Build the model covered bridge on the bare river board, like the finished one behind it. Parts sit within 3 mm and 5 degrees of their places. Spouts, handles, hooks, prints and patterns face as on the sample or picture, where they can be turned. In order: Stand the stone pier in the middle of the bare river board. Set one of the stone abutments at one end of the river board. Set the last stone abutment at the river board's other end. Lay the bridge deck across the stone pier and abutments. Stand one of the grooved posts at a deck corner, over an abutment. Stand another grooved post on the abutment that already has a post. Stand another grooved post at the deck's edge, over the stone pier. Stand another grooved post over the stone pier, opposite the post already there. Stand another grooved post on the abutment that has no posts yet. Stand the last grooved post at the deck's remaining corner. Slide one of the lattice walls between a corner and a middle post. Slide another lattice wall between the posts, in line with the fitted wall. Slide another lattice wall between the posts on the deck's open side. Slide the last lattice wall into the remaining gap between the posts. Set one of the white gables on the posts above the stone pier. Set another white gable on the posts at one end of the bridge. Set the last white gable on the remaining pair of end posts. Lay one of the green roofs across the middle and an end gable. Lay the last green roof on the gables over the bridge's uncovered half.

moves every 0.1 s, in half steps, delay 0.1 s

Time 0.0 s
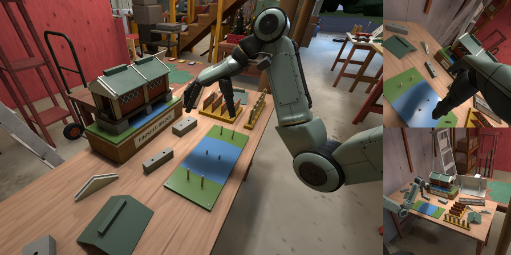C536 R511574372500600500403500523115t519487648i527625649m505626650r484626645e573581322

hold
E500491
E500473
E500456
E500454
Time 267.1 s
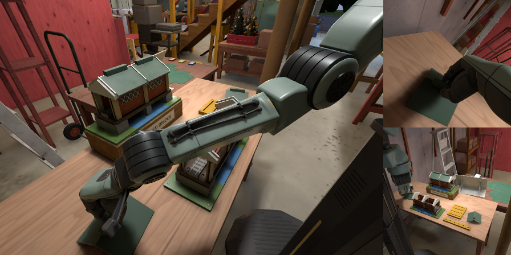C536 R447614310500600500406500534011t520539648i531569650m508570649r487549578e554533334

R500454500r500500497
R500428500m500493497r500500497
R501408501m500494497r500501497
R504396502
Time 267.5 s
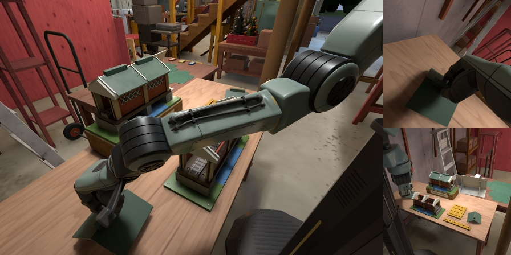C536 R446605310499600500406499534011t519539648i530569649m508570650r487549573e557536335

R508392506r500501497
R518394514
R527398521r500501497
R539406532500502497500
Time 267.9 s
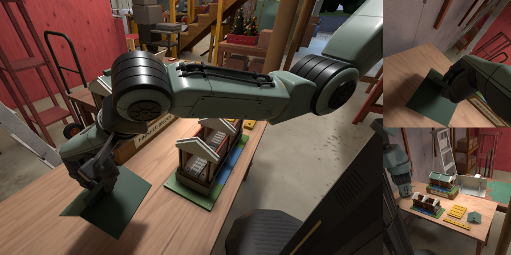C536 R449581312499600500406499534011t519539648i530569649m508570649r487550570e559538336

R553418541
R566436553499506499500r500501499
R574450560499510499500
R581468564499510499500
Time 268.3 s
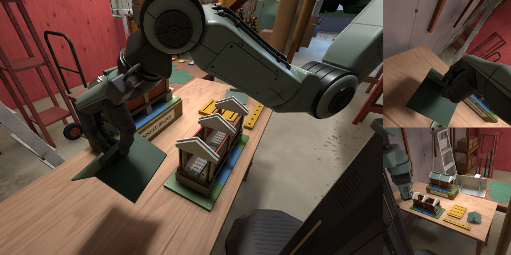C536 R460563321499600499407499536011t519539648i530569649m508570649r487551568e564543340

R584480567499510499500
R587492567500510497500
R587498567500508497500
R587502567500508497500
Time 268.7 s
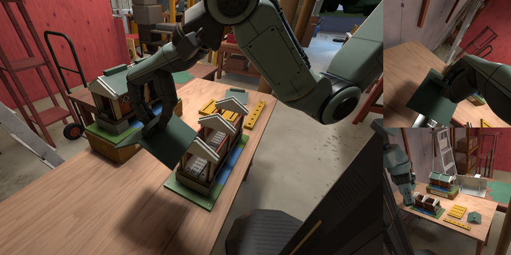C536 R478558335498600498410499543011t519539648i530569649m508570649r487551568e576551347

R587502567499508499500
R585504569499510499500
R581512567501510499500
R565534552501506499500
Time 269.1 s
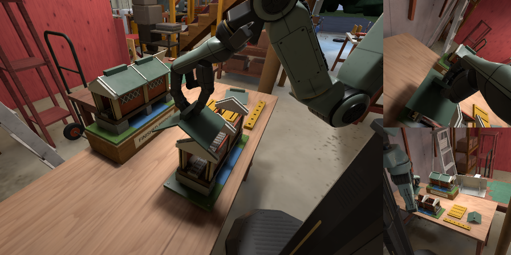C536 R498558350497600497413499549011t519539648i530569649m508570649r487551568e591558354

R545554535
R524554518
R508544506
R501524501
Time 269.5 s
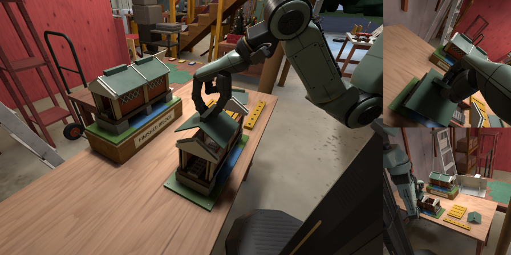C536 R508567358498600497414499551011t519539648i530569649m508570649r487551568e606561358

hold
hold
hold
hold
R499506501501504501500
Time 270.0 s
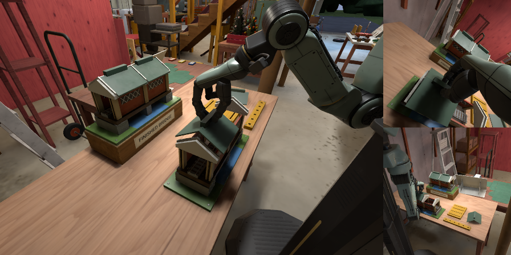C536 R509570358498600497414500551011t519539648i530569649m508570649r487551568e609562358

R499514501
R500514500501502501500
R500510500499502501500
R503506503
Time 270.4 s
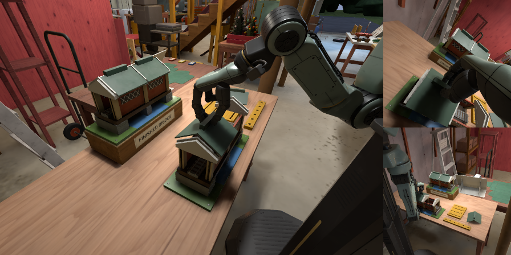C536 R508573358497600498415498553011t519539648i530569649m508570649r487551568e610562358

R503504506500500500500
hold
R500502500504500499500
R500504500506500497500
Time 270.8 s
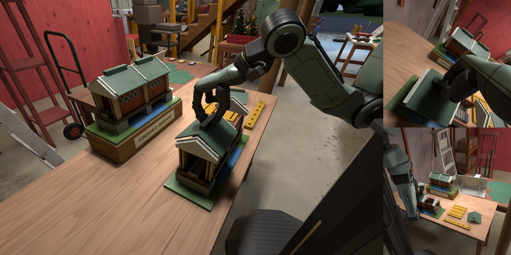C536 R509574359497600498415498553011t519539648i530569649m508570649r487551568e611562358

R499504499
R499506496503500497500
R499508496
R499506499
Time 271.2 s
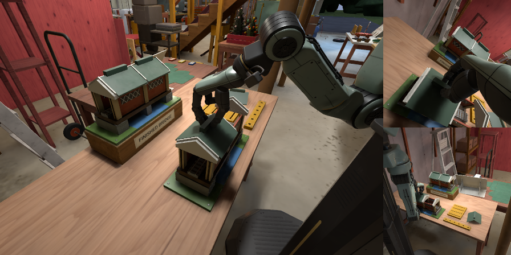C536 R508575359499600501415498553011t519539648i530569649m508570649r487551568e610562358

R500504500
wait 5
R500502500t500507499i500496499m500497499
Rt500499500i500499500m500499500
R500500500i500501500m500501500
hold
Rt500500499i500501500m500501500
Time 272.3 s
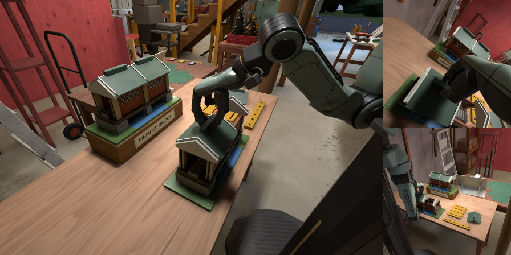C536 R508575358499600501415498553014t519537648i530570649m508571649r487551568e610562358

R500496500t500499500i500502500m500502500
R500478500t500495500i500506500m500506500r500500501
R503456503t500498500i500504500m500504500r500499503
R506436516t500496500i500506500m500506500r500498506
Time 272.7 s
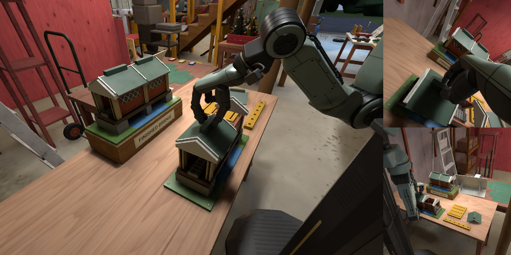C536 R508572358499600501415498553020t519535648i530574649m508575649r487551568e609562358

R512428535501502499500t501497500i500505500m500505500r500499506
R522456555500512500500r500499507
R530492573500524500500i500503501r500499506
R536512586500528500500t500500501
